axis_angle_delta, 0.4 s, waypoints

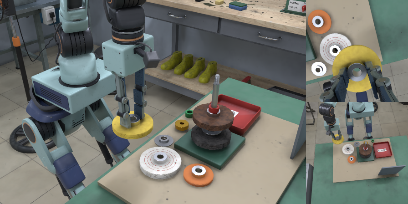R 483 -216 200, 1 1 -100, -1 -100 -1, 35. Base. Camera 922 -691 630, -53 67 -53, 78 62 0

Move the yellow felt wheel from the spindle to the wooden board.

position: -1.6 -3.8 -8.4; rotation: -0.99 -0.07 0.09 0.3; gripper: 0.0
base: 0.0 0.0 0.0
